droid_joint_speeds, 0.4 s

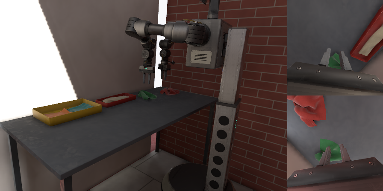R joints 96 30 -113 115 -70 -3 106, 459 -209 172, 0 0 -100, -93 38 0, 29. L joints 97 5 -113 100 -67 3 102, 471 51 171, -1 0 -100, 99 13 -1, 29. Torso joints 804. Base. Camera -293 1339 448, 50 -83 -25, -85 -53 4

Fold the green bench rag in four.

[-0.06, -0.03, -0.04, -0.15, 0.05, -0.02, -0.44, 0.74, -0.07, 0.03, -0.02, -0.08, 0.11, -0.04, -0.20, 0.70, 0.000, 0.000, 0.000, 0.000]
